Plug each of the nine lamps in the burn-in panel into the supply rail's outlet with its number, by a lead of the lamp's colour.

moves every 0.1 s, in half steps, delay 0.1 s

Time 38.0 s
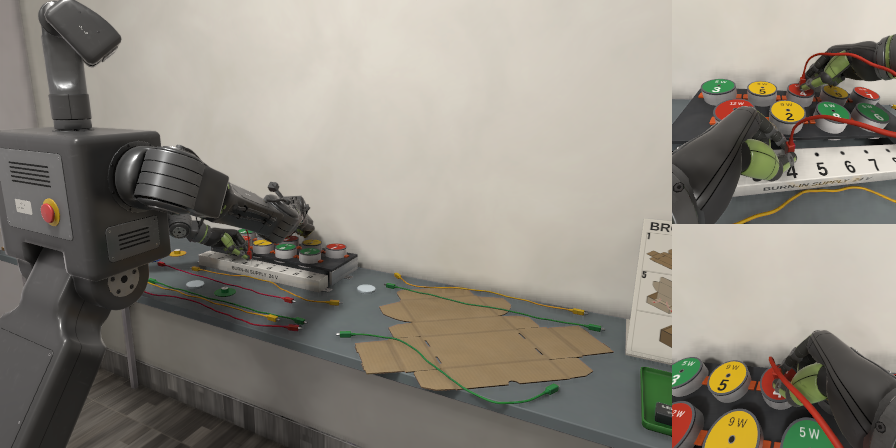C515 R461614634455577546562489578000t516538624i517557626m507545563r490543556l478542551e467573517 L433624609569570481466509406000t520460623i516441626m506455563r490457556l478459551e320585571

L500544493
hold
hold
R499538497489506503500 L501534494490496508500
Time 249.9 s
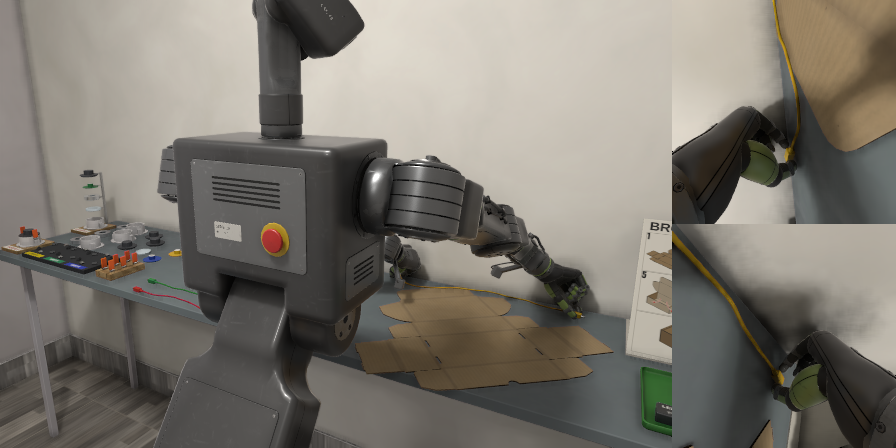C515 R648633533545578457571498570008t515530624i515564626m506544574r490540566l479539560e575567474 L548634595478569569405502468009t514470624i515436625m507456574r490460566l479461559e474562532

Re501496498
Rt501499501e498496499
Re497494501
Re500494500
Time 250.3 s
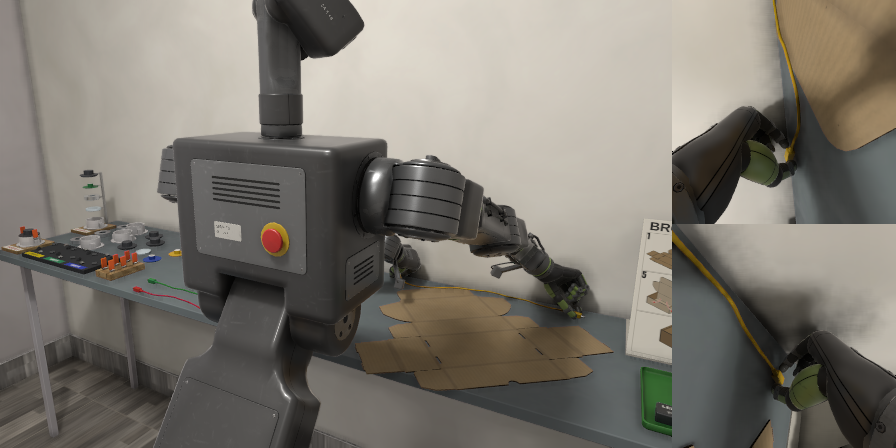C515 R648633533544579457571498570008t514530624i515564626m506544574r490540566l479539560e575567473 L548634595478569569405502468009t514470624i515436625m507456574r490460566l479461559e474562532

Re501494498
Re501494498
Re497494501 Lt502500500
Rt502498500
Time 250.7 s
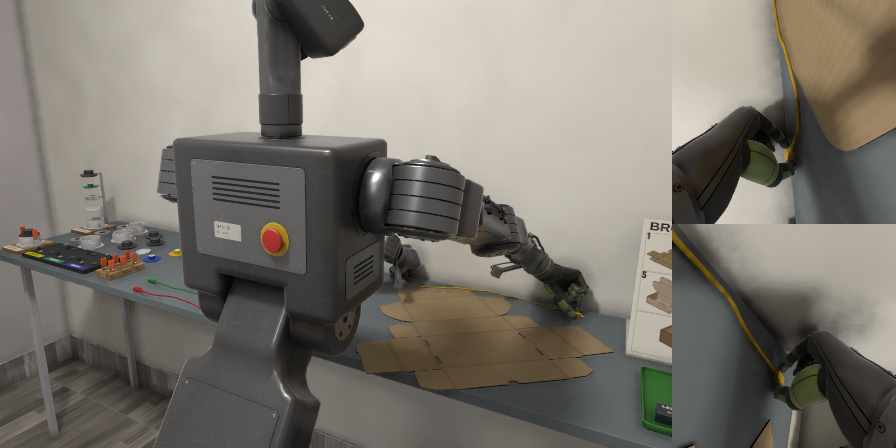C515 R648633533545579457571498570008t514531624i515564626m506544574r490540566l479539560e575567474 L548634595478569569405502468009t514470624i515436625m507456574r490460566l479461559e474562532

hold
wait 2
Rt501504500i500495500 Lt501495500i501504500
Li500504500
Ri501494500 Li500504500
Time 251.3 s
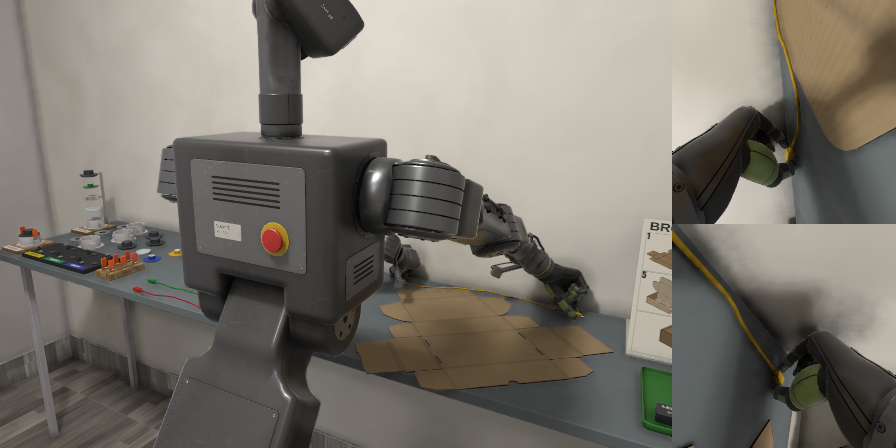C515 R648633533545578457571498570008t514530624i515563626m506544574r490540566l479539560e574567474 L548634595478569569405502468008t515470624i515437625m507456574r490460566l479461559e474562532

Rt501505500i501494500 Lt500495500i500504500
Ri501493500 Li500504500
Rt500502500i501492499 Lt501497500i501504500
Rt500503499i501494498 Lt501497499i501503499
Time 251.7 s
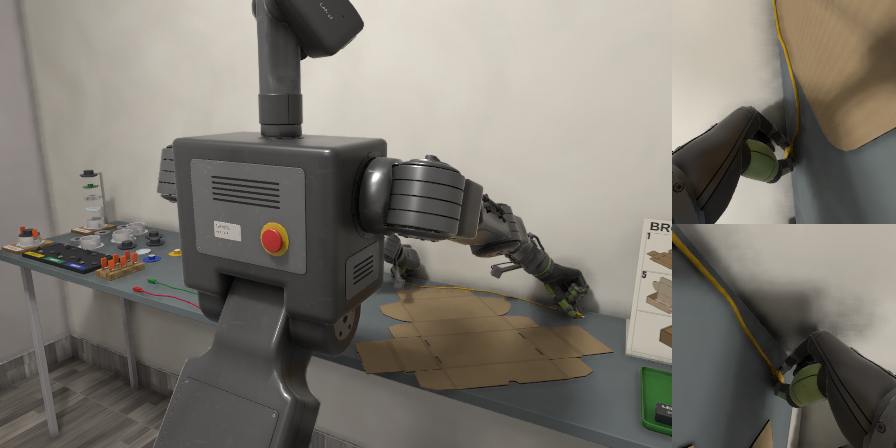C515 R648633533545578457571498570002t515534625i516559627m506544574r490540566l479539560e574567474 L548634595478569569405502468002t514465625i516441626m507456574r490460566l479461559e474562532

Rt501508497i502491496m500500498r500500498l500500498 Lt501492497i501507497m500500498r500499498l500500498
Rt501513496i502488495m500500497r500500497 Lt502488496i502511496m500500497r500500497
Rt501512496m500500497l501500497 Lt501491497i501509497l501500497
Ri502487496m500500497r500500497 Lt501495498i501505498m500500497r500500497
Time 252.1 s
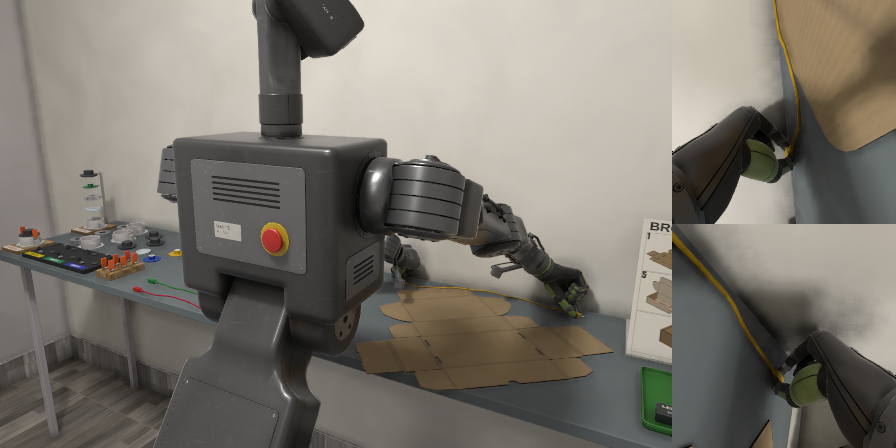C515 R648633533545578457571498570001t515535624i516557626m506544572r490540564l479539558e574567474 L549634595478569569405502468000t515464624i516442625m507456572r490460564l478461558e474562532

Rm500500497r500500497l501500498 Lt501494498i501507498m500500497r500500497l501499498
Rm500500497l500500498 Lt501496499i501504499m500500497l500500498
Ri502487495m500500497r500500497l500500498 Lm500500497r500499497l500500498
Ll500499498
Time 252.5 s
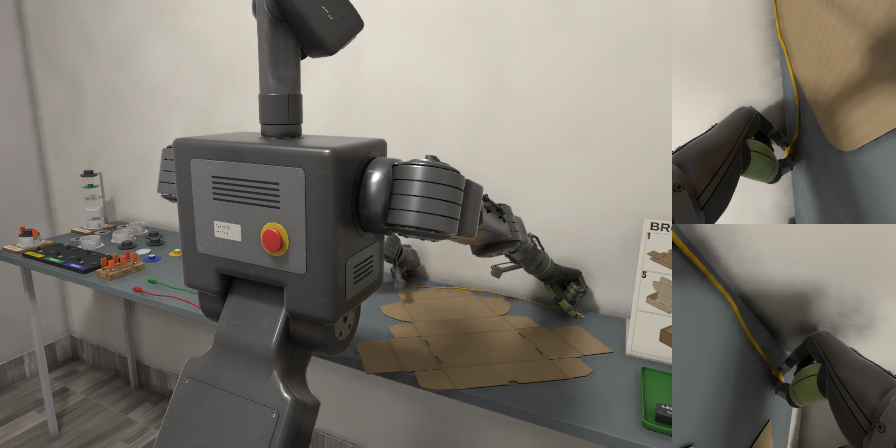C515 R648633533545578457571498570000t515535624i516557626m507544569r490540561l479539556e574567474 L548634595478569569405502468001t515465624i516442625m507456569r490460561l479460555e474562532

R494490501503498502500t502515495i503483493m500500497r500501497l500501498 L499492497498498499500t501491497i501508497m500500498
R490470505506496506500t502517494i503482493m500500497l500501498e569448465 L503470495493494496500t501489496i502511496m500500497r500499498l500499498
R483454497506496509500r500501498l500501498 L500454488489490491500t501493498i501507498r500499498
R470454488508496510500t502515495i503485494m500500497r500501498l500501498 L484456480488488490500
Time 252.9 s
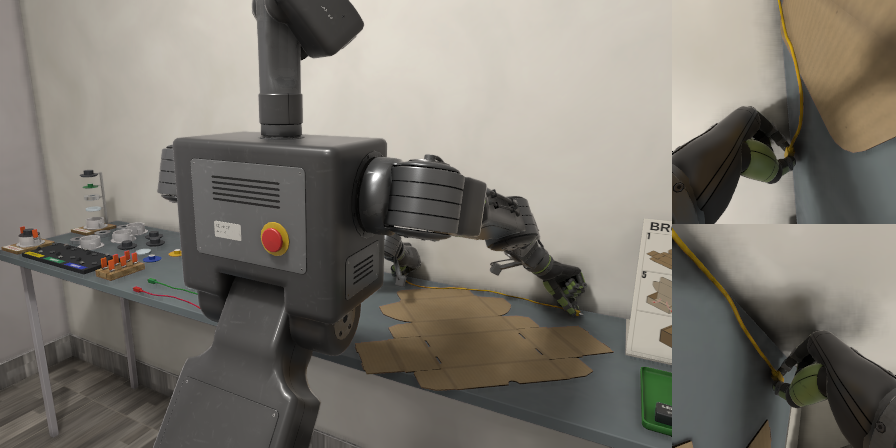C515 R647630533544580459570498571000t515535624i516556626m507544566r490541558l479540553e582561470 L549631595477571567406502466000t515464624i516442625m507456566r490459559l478459553e473560533

R459460479507496511500t502513496i502487495m500501498 L473462476488488490500m500500499r500499499
R454460479507496511500t502515495i503484494r500501499l500501499 L467462474488488490500t501492498i501508497r500499499l500499499e461458528
R442458473510494514500t503517494i503482493r499501499 L453458466485486486500t501490497i501510496m500499499e440452531
R426454460511494516500r499502499e547446428 L435454457482482484500t502488496i502512495r500499499e423452532
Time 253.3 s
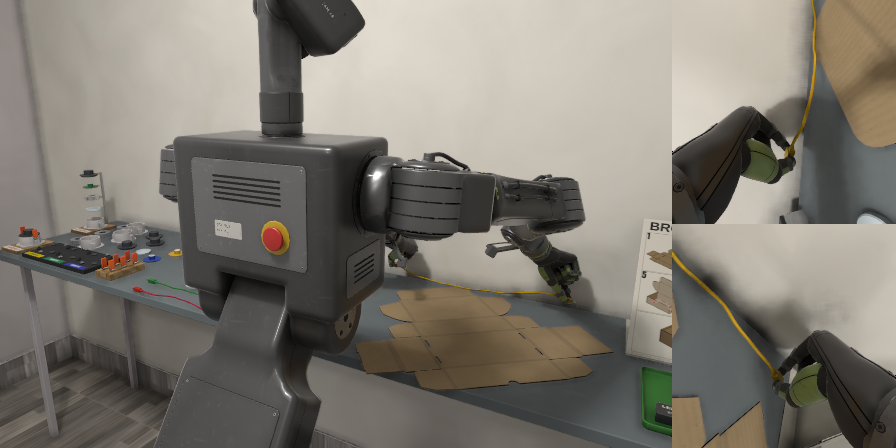C515 R639621530539585465568499574001t515535624i516556626m507545563r490542556l478541551e596550457 L544622589477578558410506457001t515465624i516442625m507456564r490458557l478459552e465552539

R417450452512492519500e541448427 L426450449477480483500t502486495i502513495e412454527
R415452451512492519500r500501500 L422450447477480483500t502484495i503514495m500500499e412460520
R418454451512492519500 L421454448477480483500t502484494e409466514
R417456452512492519500 L421454448477480483500i502515494e410470508
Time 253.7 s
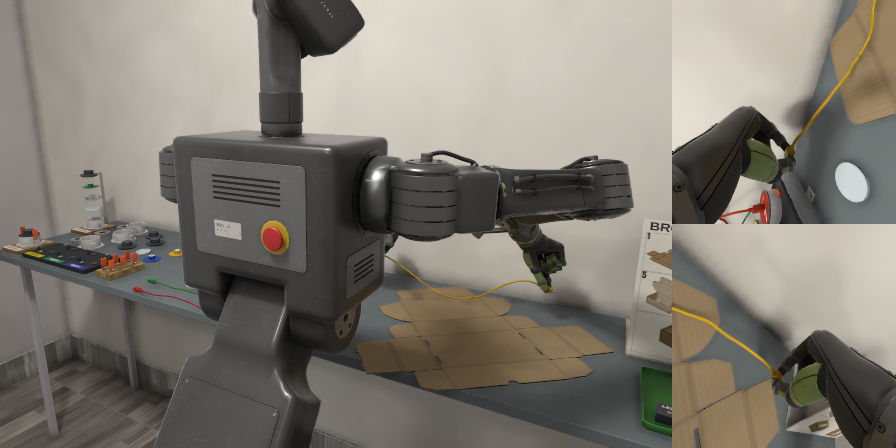C515 R623611521529593476563500578001t515535624i517556626m507545563r490543556l478542551e606540441 L530611578481588543418510444000t515464624i516443625m507455563r490457556l478458551e446543545

R417456452513492520500 L421454448477480483500t502485495e412472501
R417456452512492519500 L421454448477480483500
R417456452512492519500 L421454448477480483500
R417458452511492521500 L421456448477480483500e410476481
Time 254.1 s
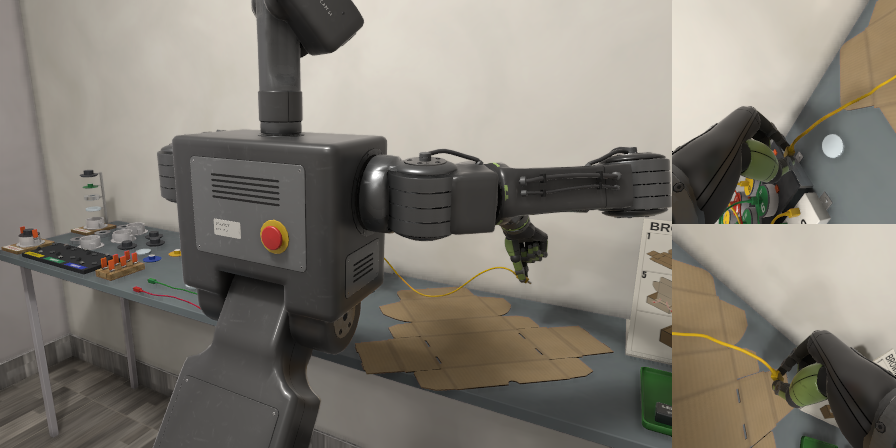C515 R604600511517598488558500581001t515535624i517556626m507545563r490543556l478542551e610536426 L513600566488596525429509431000t515464624i516442625m507455563r490457556l478458551e426539545

R418456451511492521500 L421454448477480483500e412474475
R418458451512492519500 L421456446477480483500e411482468
R423460457511494516500 L428458450479480484500e414484465
R432468462509494515500 L437466458480484487500e426488463
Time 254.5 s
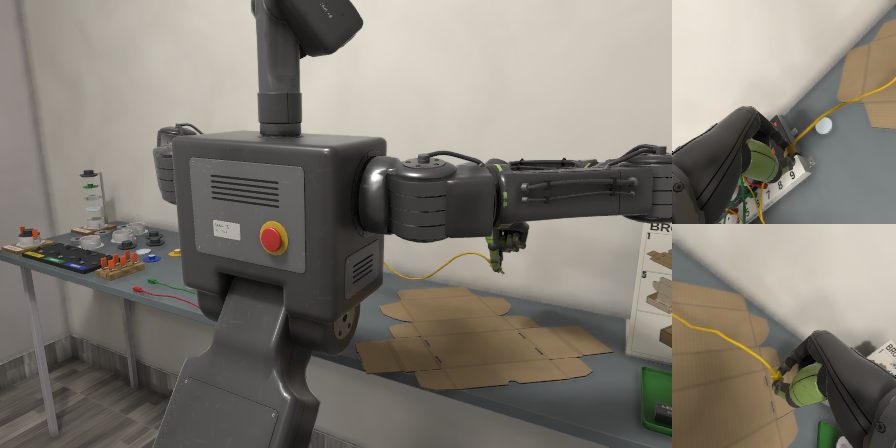C515 R586590501504600498553500585001t515535624i517556626m507545563r490543556l478542551e611535414 L496590553499600508441506420000t515464624i516442625m507455563r490457556l478458551e405535540

R448476470508494514500 L451474469485488490500e445490468
R465482480505496510500 L466482479490490494500
R481494488t502516495i502484494 L482492487t502486495i502514495r499500499
Rt502510497i501490496 L494498494498498499500t502492497i502509497l500500499
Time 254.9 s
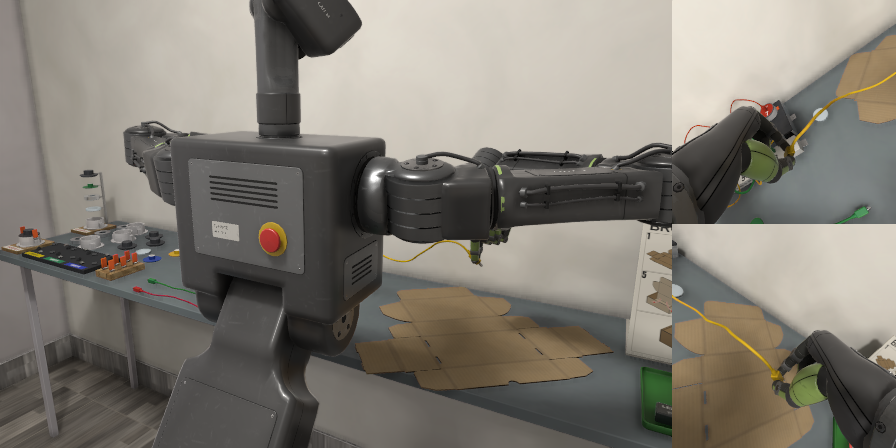C515 R574584495494600504550499587001t515535624i517556626m507545563r490543556l478542551e610534408 L485583546507600497450501413000t515464624i516442625m507455563r490457556l478458551e392534533

R498502499t502508498i501492497 L498502499498500499500t502494498i501506498
Ll501500500
Lm500500501r500500501
Lt501494498
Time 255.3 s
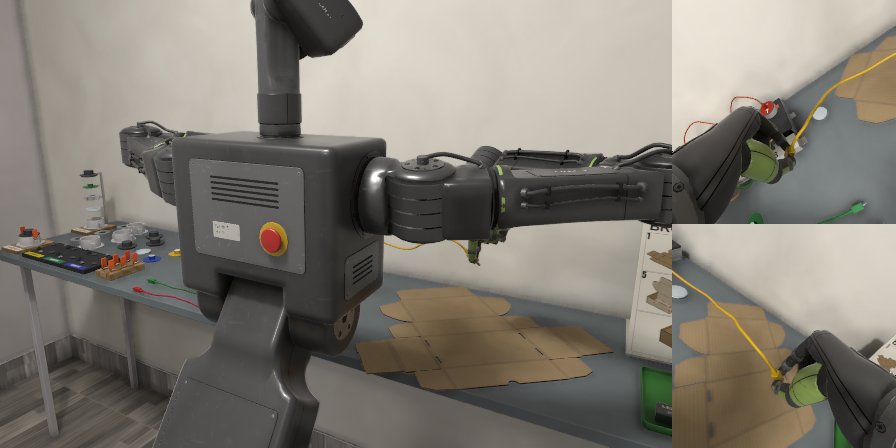C515 R573584494493600504550500587001t516535624i516557626m507545563r490543556l478542551e610534408 L484583545507600496450500413001t515464624i516442625m507455563r489457556l478458551e391534532

hold
L501502498
R501504498
hold
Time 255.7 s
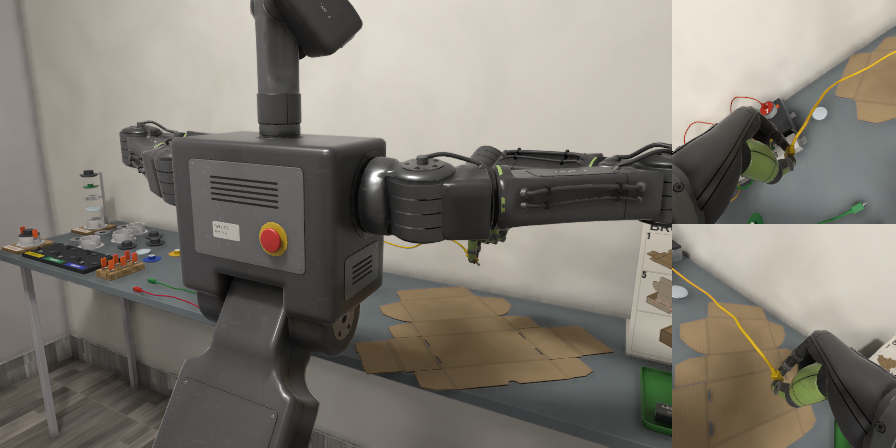C515 R573583494493600504550500587001t516535624i516557626m507545563r490543556l478542551e610534408 L485583545507600496450500413001t515465624i516442625m507455564r490457557l478458551e391534532

hold
hold
B500501500
B500505500
B499511500
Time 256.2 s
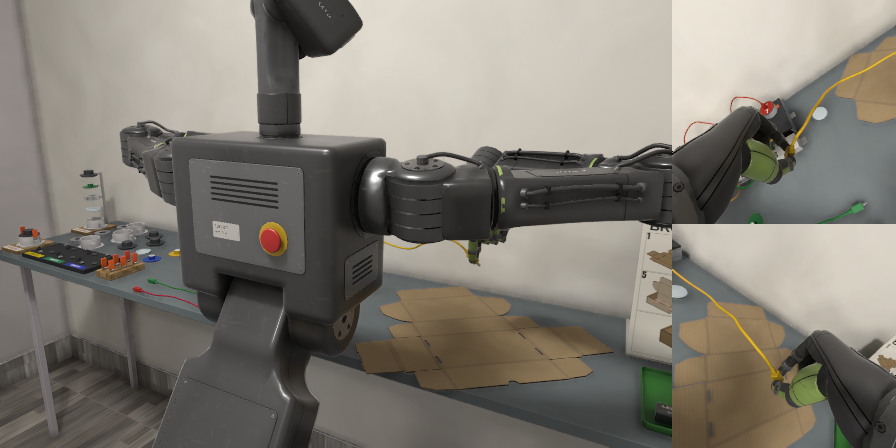C515 R573584494493600504550500587001t516535624i516557626m507545563r490543556l478542551e610534407 L484583545507600496450500413001t515465624i516442625m507455564r490457557l478458551e391534532

B498518500
B498524500
B498530499
B497536499
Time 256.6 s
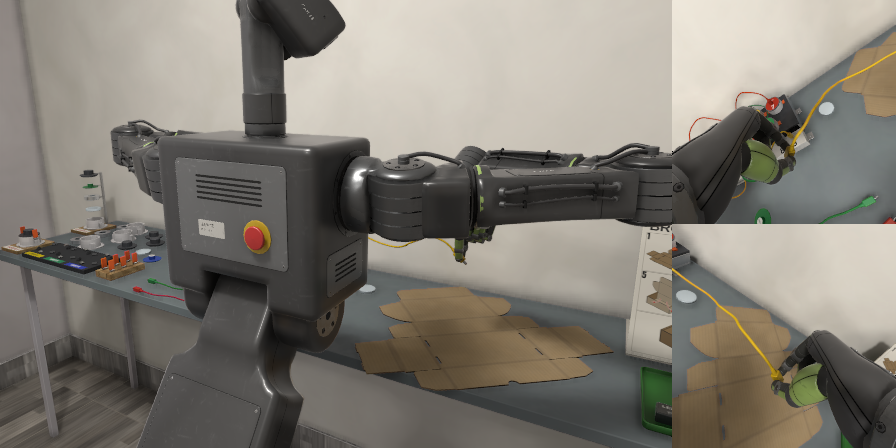C515 R565584498493600504550500587001t516535624i516557626m507545563r490543556l478542551e604534411 L477583549507600496450500413001t515465624i516442625m507455564r490457557l478458551e384534535

B496542499
Rt500509497m500500501 L498502499 B496546500
B496550500
Lt500494499i501507498 B495554500
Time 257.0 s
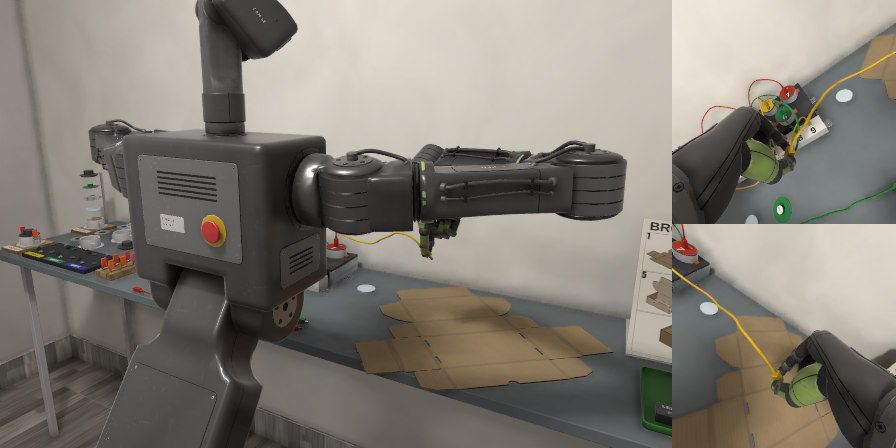C515 R548584505493600504550500587001t516535624i516557626m507545563r490543556l478542551e587534418 L459583557507600496450500413001t515465624i516442625m507455564r490457557l478458551e368534543

B495558499
B495561499
B495563499
B494564499
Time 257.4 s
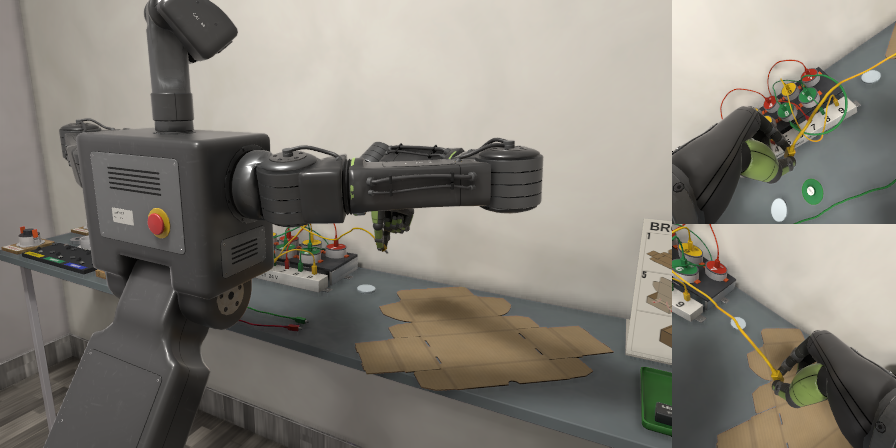C515 R524584516493600504550500587001t515535624i516557626m507545564r490543556l478542551e564534428 L436583568507600496450500413001t515465624i516442625m507455564r490457557l478458551e345534554

B494565499
B494565499
B494565500
B495564500
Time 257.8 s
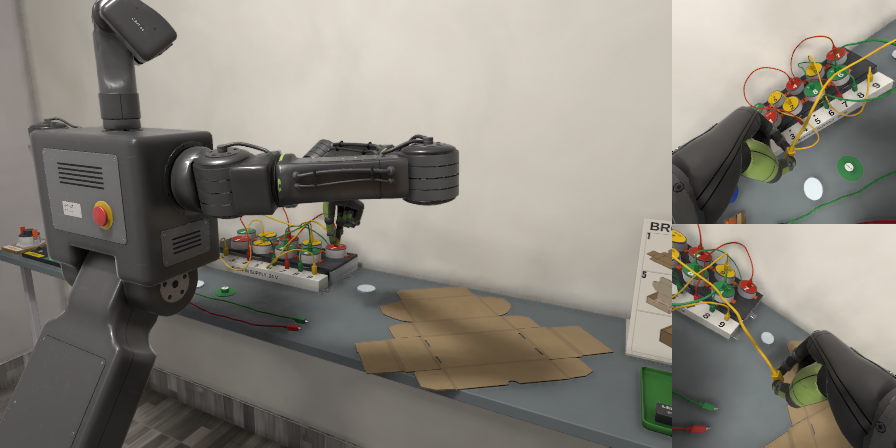C515 R498584528493600504550500586001t515535624i516557626m507545564r490543556l478542551e538534440 L410583580507600496450500414001t515465624i516442625m507455564r490457557l478458551e319534566

B495562499
B495560499
R501502498 B495557499
B495553499
